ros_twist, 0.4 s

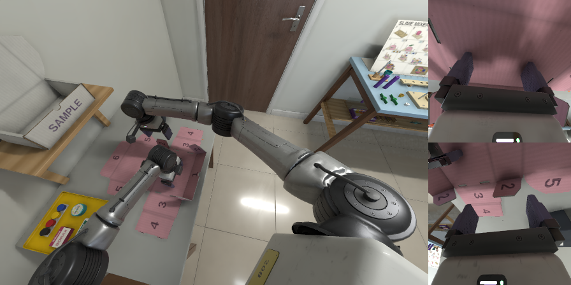R 636 -166 110, -15 -8 -99, 88 44 -17, 94. L 482 -94 15, 0 0 -100, 45 -90 0, 94. Base. Camera 206 -51 641, 34 -39 -85, -75 -66 0

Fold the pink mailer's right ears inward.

right_twist: {linear: {x: 0.004, y: 0.008, z: -0.118}, angular: {x: -0.01, y: 0.01, z: 0.05}}
right_gripper: {position: 0.094}
left_twist: {linear: {x: 0.000, y: 0.000, z: 0.000}, angular: {x: 0.00, y: 0.00, z: 0.00}}
left_gripper: {position: 0.094}
cmd_vel: {linear: {x: 0.000, y: 0.000}, angular: {z: 0.000}}
